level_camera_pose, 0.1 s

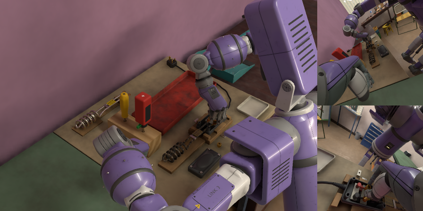R 231 1022 1148, 0 100 0, 61 0 -79, 8, tips 15 30 125, 16 62 125, 6 45 62, -10 44 55. L -38 945 829, 0 100 0, -49 0 -87, 0, tips 21 -44 80, 17 -46 124, 6 -44 75, -10 -40 66. Base. Camera 1926, 1 64 77, 100 -2 0
R558755537500600500561500421008t500500500i500500500m500500500r500500500 L490736457500600500451500413000t500500500i500500500m500500500r500500500 B500500500

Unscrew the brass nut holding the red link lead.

R558755537500600500522500402009i500501500m500499501r500499502 Lt500500499i499499501m500500501r500500501
